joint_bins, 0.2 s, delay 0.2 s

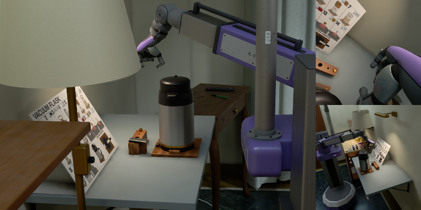R joints -48 104 141 1 -69 -26, 518 528 306, 19 -16 -97, 36 93 -9, 28, tips 16 14 108, 16 78 106, 6 37 87, -8 32 78, -18 32 71. Torso joints 706. Base. Camera -1295 340 694, 96 9 -28, 8 -100 -4

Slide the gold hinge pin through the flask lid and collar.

119 123 134 96 130 148 31 129 128 128 129 126 128 128 128 128 128 128 128 128 128 128 128 128 128 128
